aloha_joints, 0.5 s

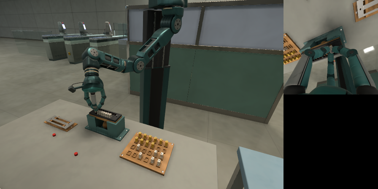R joints 72 45 68 36 -93 123, 313 -504 134, 0 0 -100, -99 12 0, 9, tips 0 -12 153, 12 7 152, -12 7 152. Torso joints 723. Base. Camera 938 -493 486, -85 30 -43, 33 94 2
[1.255, 0.791, 1.189, 0.625, -1.627, 2.155, 0.06, 0.000, -0.012, 0.153, 0.012, 0.007, 0.152, -0.012, 0.007, 0.152, 0.723, 0.000, 0.000, 0.000]

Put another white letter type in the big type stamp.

[1.271, 0.861, 1.031, 0.670, -1.622, 2.150, 0.00, 0.000, -0.008, 0.151, 0.007, 0.004, 0.149, -0.008, 0.005, 0.150, 0.723, 0.000, 0.000, 0.000]
